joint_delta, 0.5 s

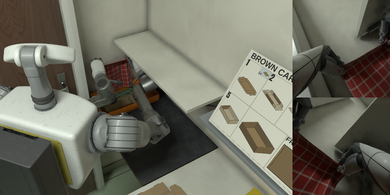R joints 46 12 -39 60 15 26 24, 825 62 249, 65 73 -24, 16 17 97, 0, tips 17 41 135, 26 54 136, 6 52 136, -11 51 131. L joints 32 12 -41 96 -64 -94 72, 675 180 251, 63 55 -55, -41 -36 -84, 0, tips 17 -42 135, 25 -53 135, 7 -53 136, -11 -51 132. Torso joints 737. Base. Camera -462 -523 1108, 72 27 -64, 34 -94 -1

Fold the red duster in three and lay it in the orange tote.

R500510495519493457510500t502518494i497489495m499494497r500500500 L496500500499501502502500t502484494i498508497m499506497r500500500 B500500500
